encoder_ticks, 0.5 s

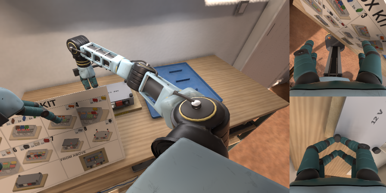R joints 69 37 -45 54 -118 101 27, 602 -360 96, 2 8 -100, -94 34 1, 10, tips 18 -13 130, 19 13 130, -19 5 127, -19 -4 127. L joints 115 6 -89 84 -66 96 -11, 410 -52 265, 0 0 -100, 0 -100 0, 112, tips 19 66 131, 19 -66 131, -19 -66 131, -19 66 131. Torso joints 691. Base. Head -59 45. Camera 99 -70 543, 36 -61 -71, -86 -51 0
2828,2470,1534,2662,700,3201,2356,10,18,-13,130,19,13,130,-19,5,127,-19,-4,127,3353,2121,1033,3000,1297,3141,1920,112,19,66,131,19,-66,131,-19,-66,131,-19,66,131,691,0,0,2048,1376,2561

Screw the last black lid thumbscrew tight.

2814,2470,1561,2675,658,3187,2748,0,19,17,110,19,-29,96,-19,-28,100,-19,28,100,3354,2121,1034,3004,1297,3140,1923,112,19,66,131,19,-66,131,-19,-66,131,-19,66,131,691,0,0,2048,1376,2561
